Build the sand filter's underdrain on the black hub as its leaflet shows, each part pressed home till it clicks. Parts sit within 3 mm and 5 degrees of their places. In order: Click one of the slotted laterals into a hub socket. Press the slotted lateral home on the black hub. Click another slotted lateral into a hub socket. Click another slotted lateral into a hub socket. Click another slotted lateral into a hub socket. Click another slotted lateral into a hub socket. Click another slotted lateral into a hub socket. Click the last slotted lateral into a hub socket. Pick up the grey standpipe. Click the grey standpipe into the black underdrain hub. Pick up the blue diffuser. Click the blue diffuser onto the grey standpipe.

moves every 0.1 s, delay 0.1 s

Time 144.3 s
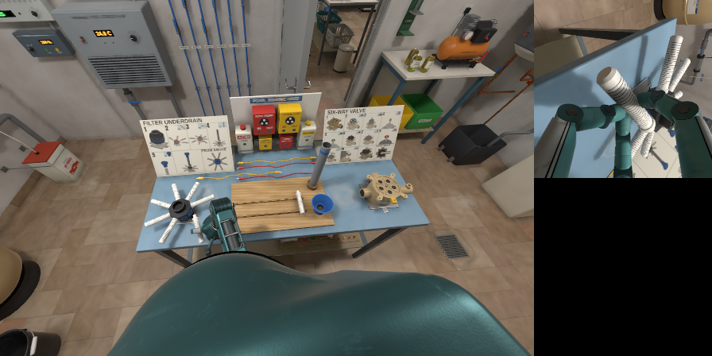C555 R432697321431571516449437558010t500494645i524514654m493504648e489646261 E474555

R482509494488494498500
R485506501492496498500
R491502505496498499500t500512492i457476468m525487478
R496501505t500507496i462479476m519490485
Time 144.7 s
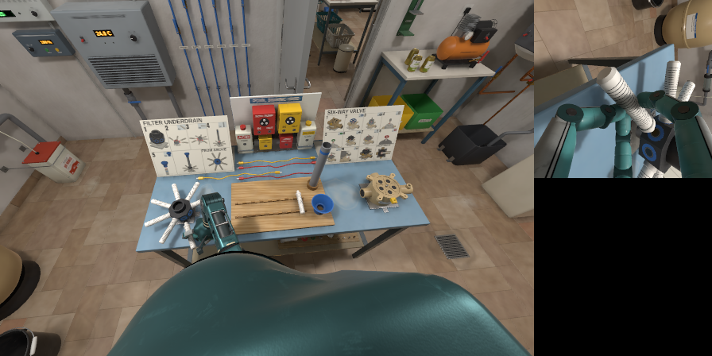C555 R423701317432573497442449564010t500494645i524514654m493504648e482642272 E474555

R499500504t500506496i464479477m518491486
R499500502m518491486
R499499502t500507496i463479476m518491486
hold
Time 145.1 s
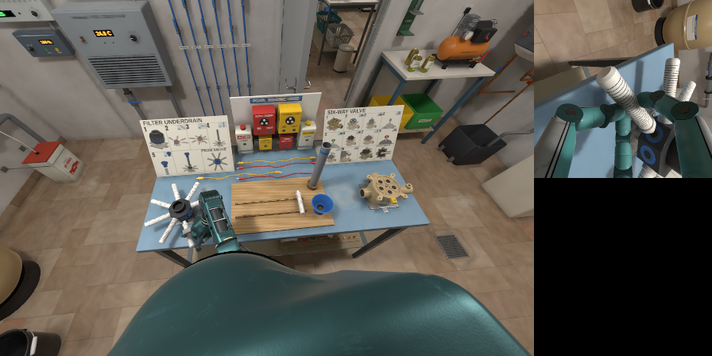C555 R422701318432573497442449564011t500494645i524514654m493504648e481641274 E474555

R500500501
hold
hold
hold
R498499503
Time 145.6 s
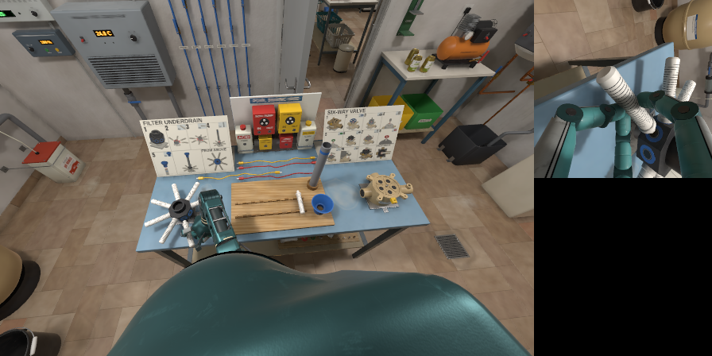C555 R422701319432574497442449564011t500494645i524514654m493504648e481641274 E474555

R496499507499501500500
R495499509
R496500508
R496499508
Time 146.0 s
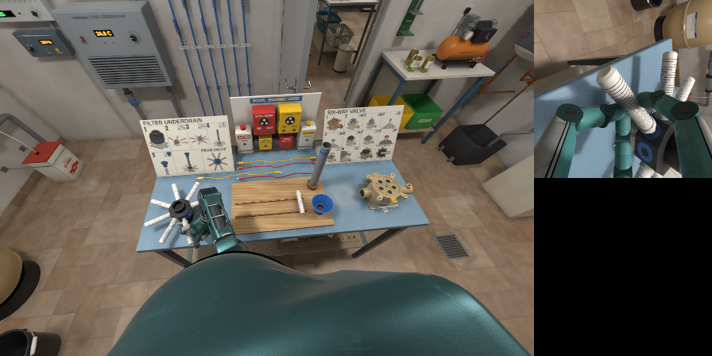C555 R421701322432573497443450565011t500494645i524514654m493504648e479639277 E474555

R496499509
R495500510
R495500509
R495500509
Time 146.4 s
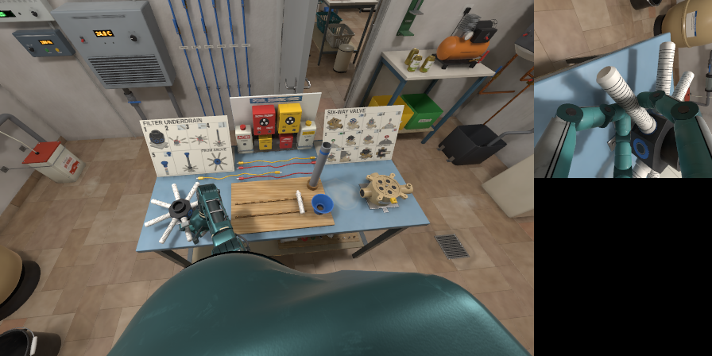C555 R419701325432574496442450565011t500494645i524514654m493504648e478637280 E474555

R494499511t500510493i460477472m521488482
R493499512t500513491i457475468m524486478
R493499513t500515489i454474463m527484474
R493499513m527485475
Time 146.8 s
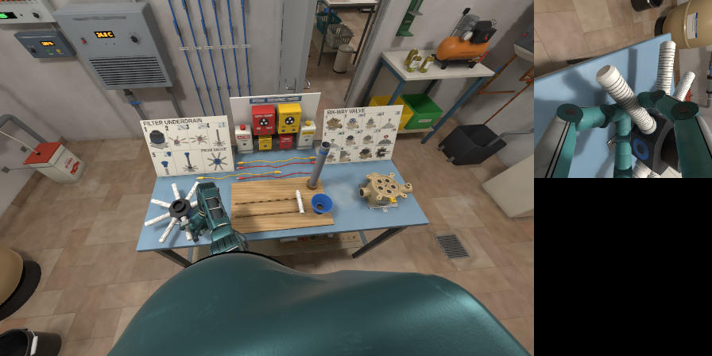C555 R418701327433574495442451565010t500494645i524514654m494504647e476636284 E474555

R493499512
R495499508
R498499503
R500499499
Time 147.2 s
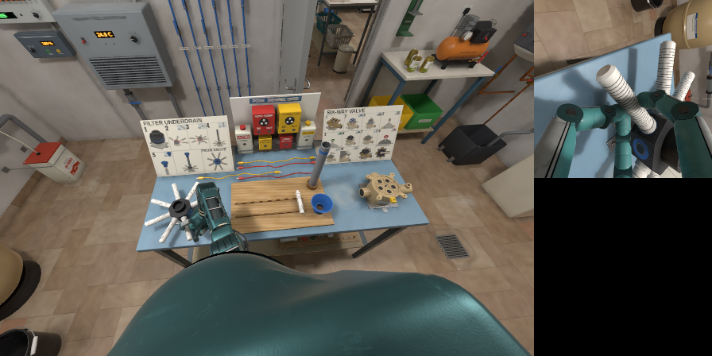C555 R418701326433574496442451564010t500495644i524514654m494504647e476636284 E474555

R502499495
R502499495
hold
R502499496
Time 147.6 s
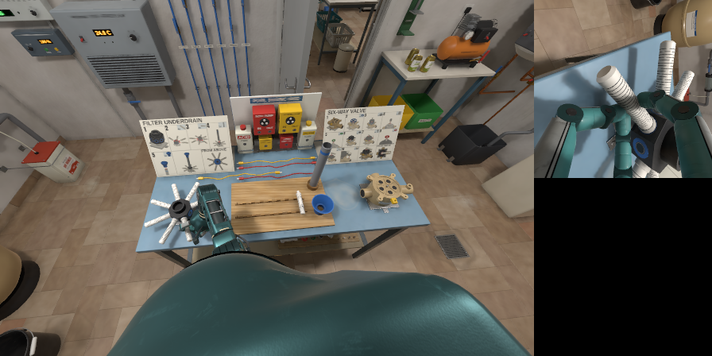C555 R420701324432573497443449565010t500495644i524514654m494504647e478638279 E474555

hold
Rt500514491i455474464m526485475
R501499498t500505496i463479475m517490485
R500499499t500489504i484491491m498501499
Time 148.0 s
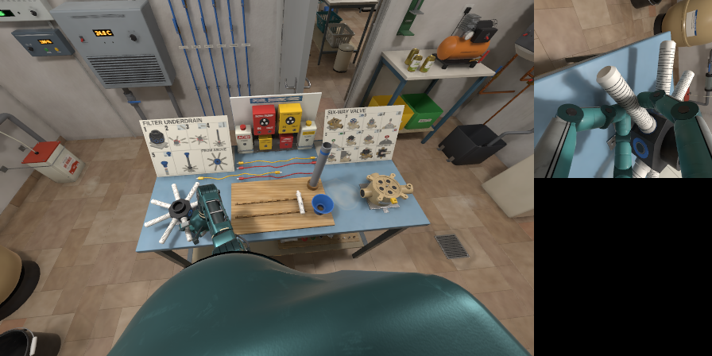C555 R420701324432573497443449565010t500495645i524514654m494504647e478638279 E474555

R499499499t500477508i500500498m482510505
R499498499t500474508i502501498m479512505
Rt500477506i503502499m481511505
Rt500492502m492505502
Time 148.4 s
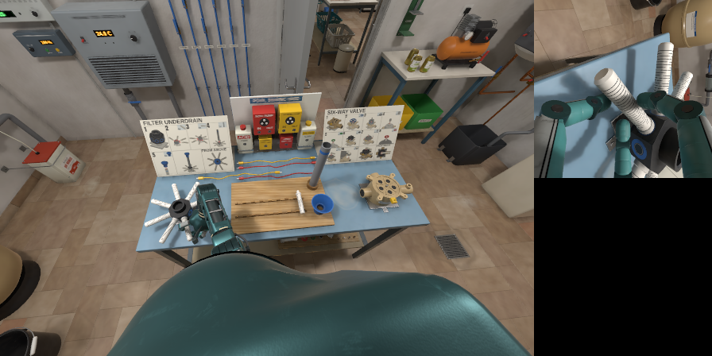C555 R419700325432574497443450565038t500471652i525514652m478513652e478637281 E474555

Rt500501500m498501500
hold
R501499500
R507491500m501500500
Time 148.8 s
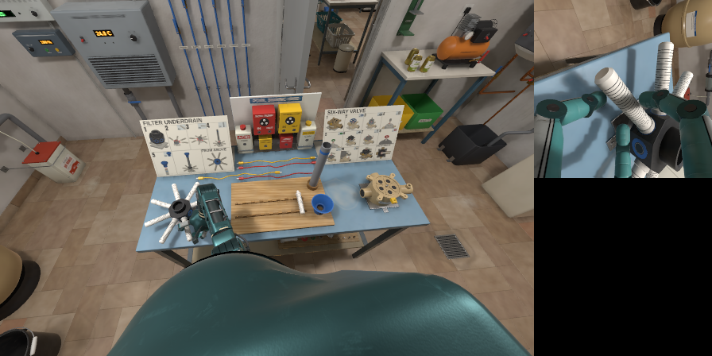C555 R419700325432573497443450565045t500469653i527515652m473515652e478637280 E474555

R514484501501500500500
R520487506507502500500
R523494511513505499500
R524498514516506499500i499500500
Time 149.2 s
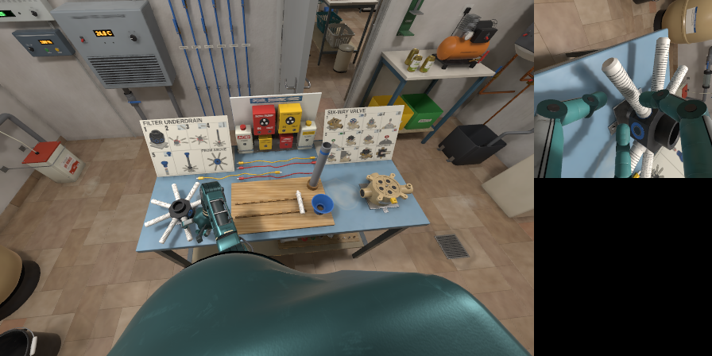C555 R425696326432574503444446563044t500469653i527515652m474515652e481639277 E474555

R524499516517507499500
R525499516518507498500
R526498516518507496500
R530495516518506495500
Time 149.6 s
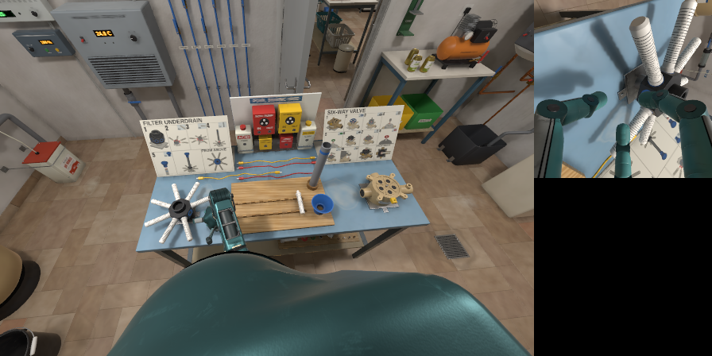C555 R436695334436572528448433553044t500469653i526515652m474515652e487644267 E474555

R534491517517506493500
R541489517514507490500
R546489518510507487500
R549491517505508484500
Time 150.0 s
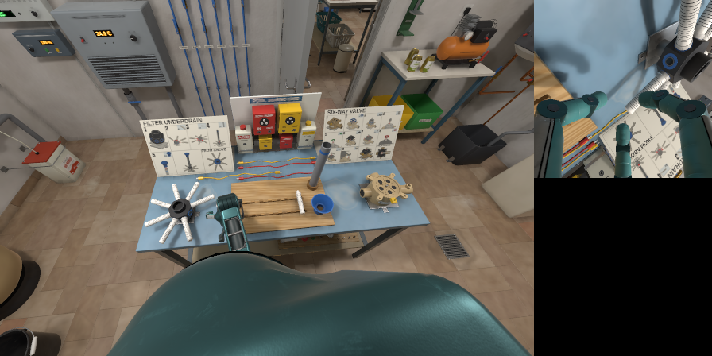C555 R452691342448570549443429542044t500469653i526515652m474515652e491646259 E474555

R550493515501509483500
R552496513497509483500
R553498512496509483500
R553500511496509483500
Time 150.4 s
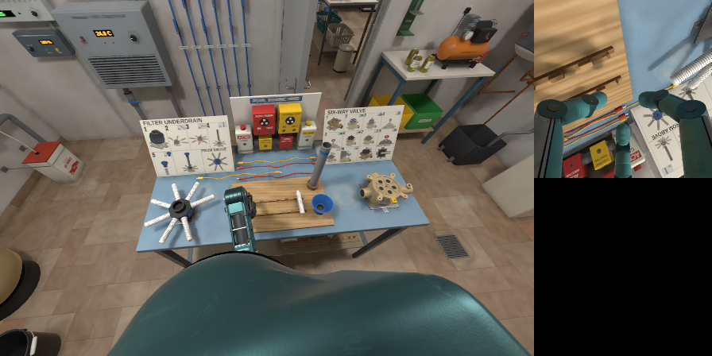C555 R474689348472580554434443549044t500469653i526515652m474515652e492646261 E474555

R553502509497509483500
R553504508498508483500
R553506507499507483500
R553507506498506483500
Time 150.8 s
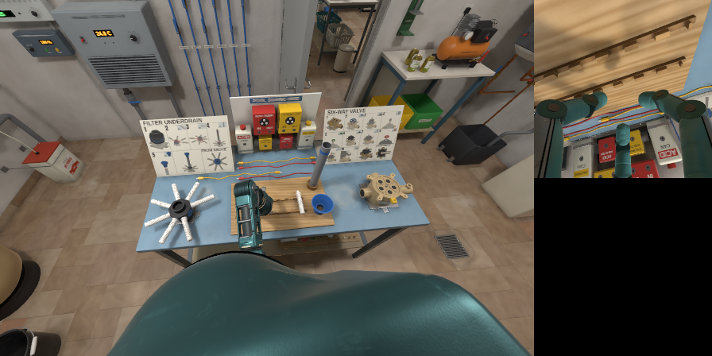C555 R497690351498585552428462559044t500469653i526515652m474515652e494645266 E474555

R553506504497506483500
R553504502495507483500
R551502502494509484500
R547501502493510486500
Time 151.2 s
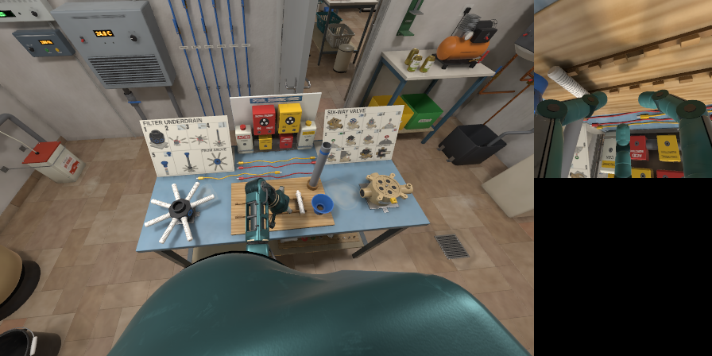C555 R523692353525585546428485568044t500469653i526515652m474515652e496643272 E474555

R541502502493509488500
R531505503495507491500
R520508504497505495500
R511508503
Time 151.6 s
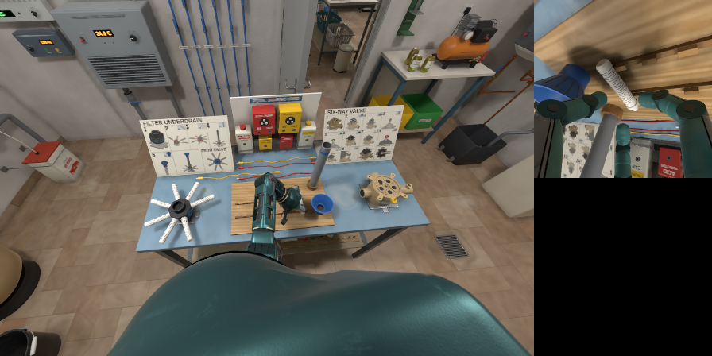C555 R536694353540584536434499575044t500469653i526515652m474515652e498640279 E474555

R504505502
hold
hold
hold
R503507503
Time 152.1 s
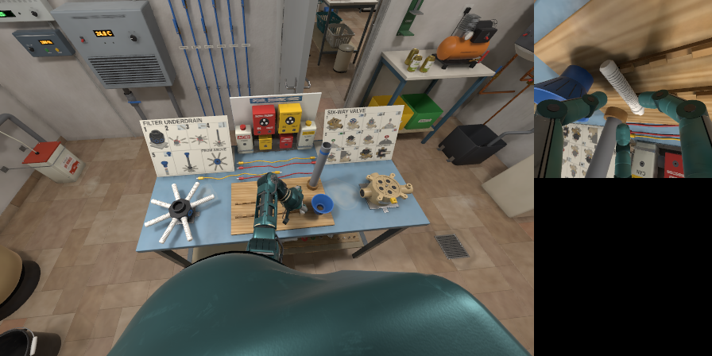C555 R538695354541584535435500576044t500469653i526515652m474515652e499639282 E474555

R507514506501500499500
R508517507
R507516506
R506512506
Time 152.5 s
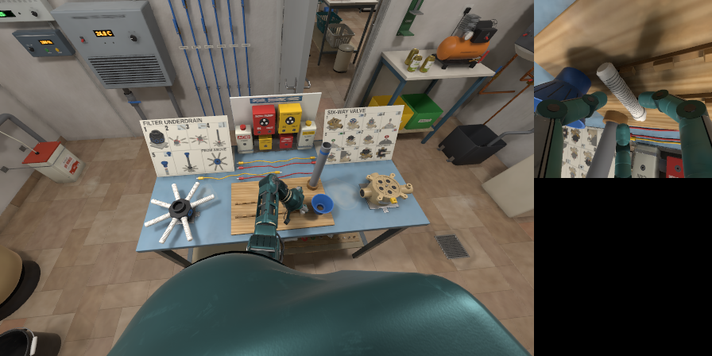C555 R541700356542584536435500576044t500469653i526515652m474515652e500637285 E474555

R505509504t500503500i498499500m502499500
R503505502t500505500i497498500m504498500
R501503501t500505500i497498500
R501502501t500505500i497498500m504498500
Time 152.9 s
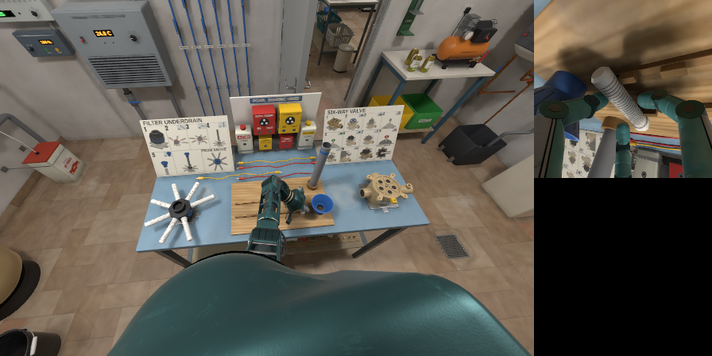C555 R543704358542583536435500576040t500472653i525514652m475514652e501635288 E474555

Rt500505500i497498500m504498500
R501501501t500500499i497498500m504498500
R501501501t500499499i497498500m504498500
R502500501t500498500i496498500m504498500
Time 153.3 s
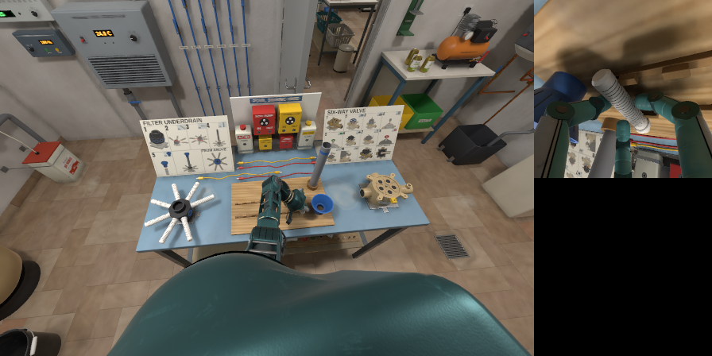C555 R543705358542583536435500576030t500477653i521512652m480512652e501635289 E474555

R502500500i501500500m504498500
R502500500t500512496i486492493m515491492
R502501500t500525488i471483481m529483480
Rt500527484i465480474m532481473
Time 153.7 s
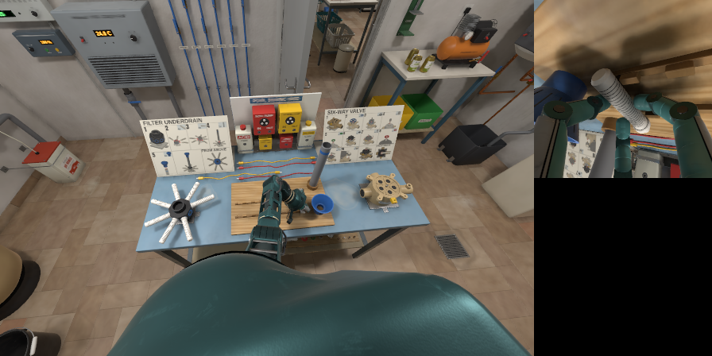C555 R544705358542583536435500576026t500477652i520511652m484509652e502634289 E474555

R501500500t500521487i463479472m529484476
Rt500517489i461477471m527484476
R500501500t500515490i458476467m527484475
R499498500t500513492
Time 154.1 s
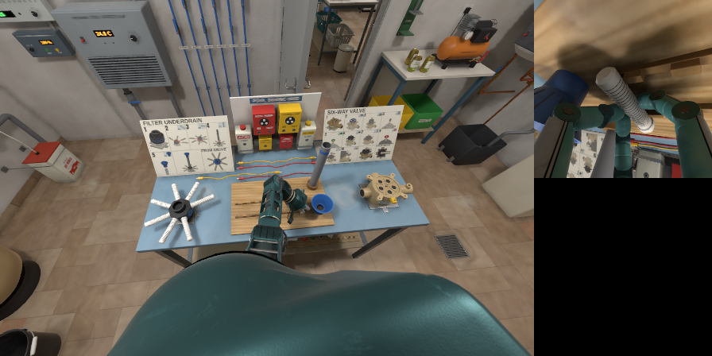C555 R545705359542583536435499576012t500493644i523513653m492505647e502634290 E474555

R499494500
R500489500t500512492i457475467
R500485500m526485476
R500483500
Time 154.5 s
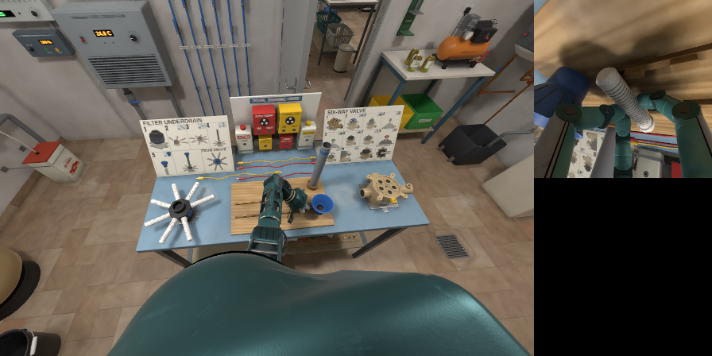C555 R545702359542584536435500576011t500494644i524514653m493504647e502635288 E474555

R500483500
R500489500
hold
hold
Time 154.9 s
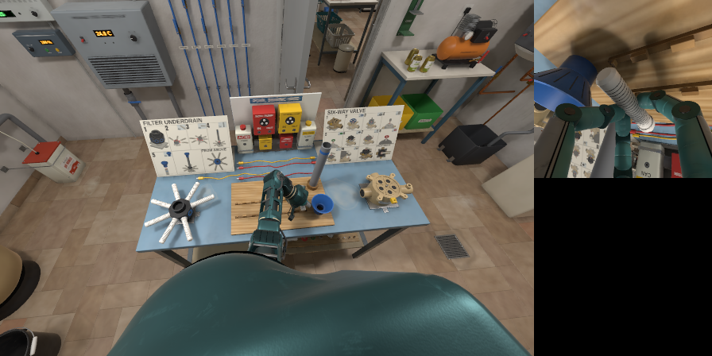C555 R544696359542584536435499576011t500494644i524514653m493504647e502636287 E474555

hold
R492492499500497500500
R481486497501493501500
R465488494502488501500
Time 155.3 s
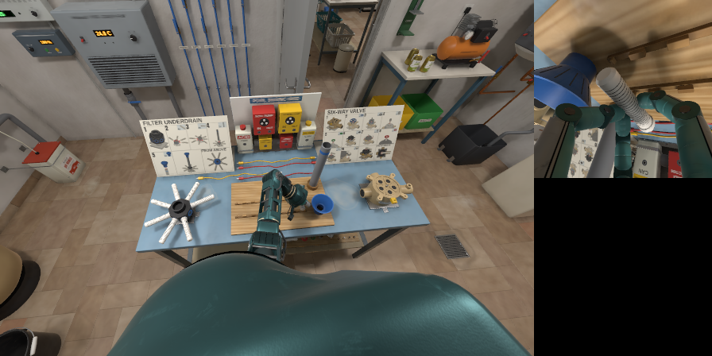C555 R542694358540584537433499574011t500494644i524514653m493504647e501637286 E474555

R453495492502484501500
R448499490502483501500
R448500490502483502500
R449500489501482502500
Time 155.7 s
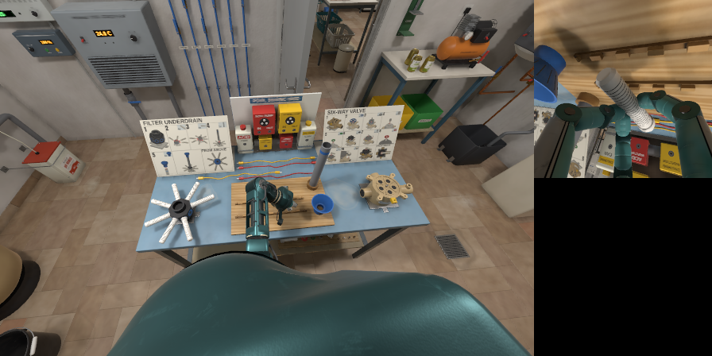C555 R523692355530583547418496558011t500494644i524514653m493504647e496642274 E474555

R449500489501482501500
R448499489500483501500
R448498489500483502500
R448498489500483502500
